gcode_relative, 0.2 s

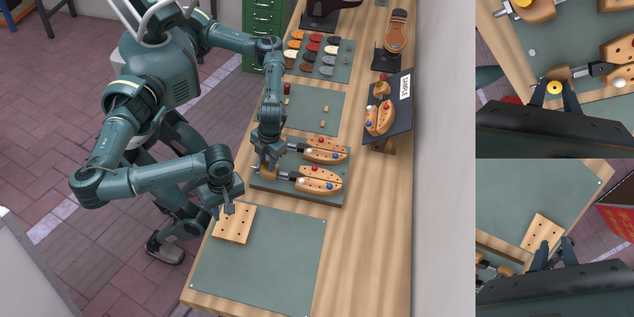R 392 -396 130, 0 0 -100, -67 -74 0, 26. L 440 -130 60, 0 0 -100, 89 -45 0, 30. Base. Camera 651 -991 1058, -23 63 -74, 94 33 -1

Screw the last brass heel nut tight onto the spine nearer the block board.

T2 G91 G1 X0.0 Y0.0 Z0.0 A0.0 B0.0 C-13.0 S16.3
